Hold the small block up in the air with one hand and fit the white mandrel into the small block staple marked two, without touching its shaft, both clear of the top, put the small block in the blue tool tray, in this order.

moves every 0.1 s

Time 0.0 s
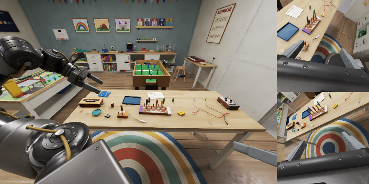C532 R574562278477562576594535500110e638530189 L452554351575564512523492403110e366545298

R500501500 L500501500
R500500500 L500500500
R500496500e499492499 L500496500e500493501
R500490500e499486499 L500490500e500487501
R500483500e500480499 L500484500e500480500
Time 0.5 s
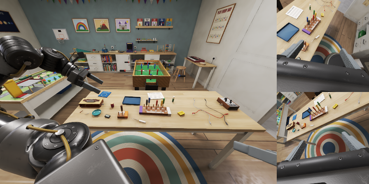C532 R574562278477562576594535500110e638529189 L452554351576564512523491403110e366545298

R500479499e499476499 L500479499e501476501
R500474499e499472499 L500474499e501472501
R500472500e499471499 L500472500e501471502
R500474500e499472499 L500475500e501472501
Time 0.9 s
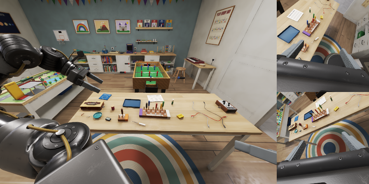C532 R574560278477561576594535500110e637529189 L452553351575564512523492403110e366544298

R500478500e499474499 L500478500e501474501
R500480500e500475499 L500479500e500476500
R500479500e500475500 L500478500e500475500
R500477500e500474500 L500478500e500474500
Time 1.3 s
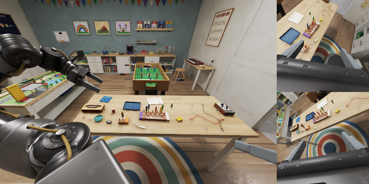C532 R574560278477562576594535500110e637529189 L452552351576564512523491403110e366544298

R500476500e499473499 L500477500e500473500
R500478500e499474499 L500478500e500475501
R500480500e500476499 L500479499e500476501
R501479500e500475499 L500479499e500476501
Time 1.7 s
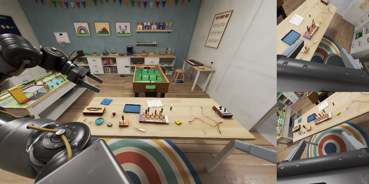C532 R574560278477562575594535500110e637528189 L452552351575564512523491403110e366544298

R501476500e499473499 L500477500e500473501
R500476500e499472499 L500476500e501472501
R500477500e499474500 L500477500e501473501
R500479500e499475500 L500478500e500475500
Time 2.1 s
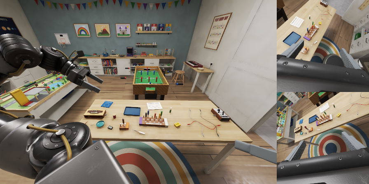C532 R574560278477562576594535500110e637528189 L452553351575565512523491403110e366544298

R500478500e499475500 L500479500e500475500
R500478500e499474499 L501478500e500475501
R500478500e499475499 L500479499e500475501
R500480500e500476499 L500480500e500476501
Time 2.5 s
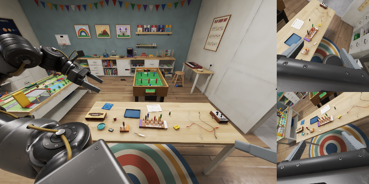C532 R574560278477562575594535500110e637528189 L452552351575564512523491403110e366544298

R500484500e501479500 L500485500e500479499
R500491499e500485500 L500490500e500485500
Le500492500
R500500500
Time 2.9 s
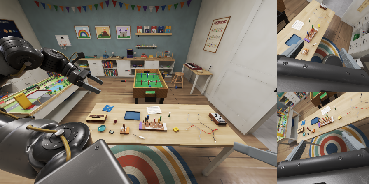C532 R574562278477562575594535500110e638530189 L452554351575564512523491403110e366545298

hold
hold
hold
L503506500500501501460
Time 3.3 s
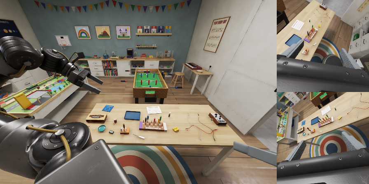C532 R574562278477562576594535500110e638529189 L452554351575564512523491403110e366545298

L506512501501502502460
L511524504501503503460
L515534506502504504460
L521546508502506505460
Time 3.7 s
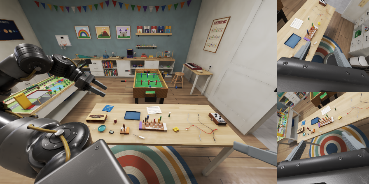C532 R574562278477562576594535500110e638529189 L457564352573568510519494402064e367546301

L525553509503508506471
L526558509503508506500
L527560509504508505500
L527560509504508504500
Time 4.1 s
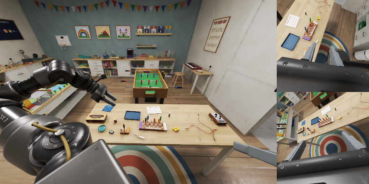C532 R574562278477562576594535500110e638529189 L467585356569572505508499400042e370549311

L527560509504508504500
L526560509504508504500
L526560509504508504500
L527560510504508505500
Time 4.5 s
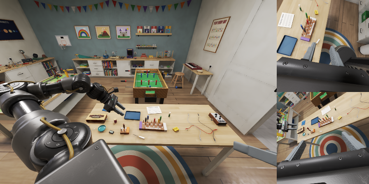C532 R574562278477562576594535500110e638529189 L477608359566576501496504400042e377550324

L527560510503508506500
L527560510503509507500
L527560510502509508500
L527560510502510509500
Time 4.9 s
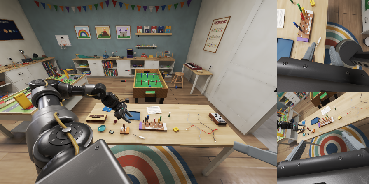C532 R574562278477562576594535500110e638529189 L488630363558581495484506402042e390555341

L527560510501510509500
L526560509501511509500
L525559509500510509500e553523534
L522558507499509510500
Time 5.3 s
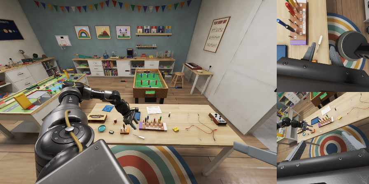C532 R574562278477562576594535500110e638529189 L498653366547588488469503405042e409564356

L519554506499508509500
L513548502499506506500
L509539501
R499501499 L505528500501501501500
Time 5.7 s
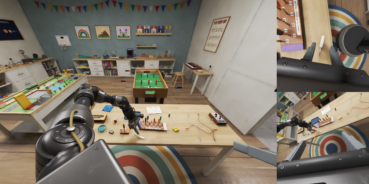C532 R574562278477562575594535500110e637529189 L502670367540590484463499407042e424573362

L502518500
L501509500
hold
hold
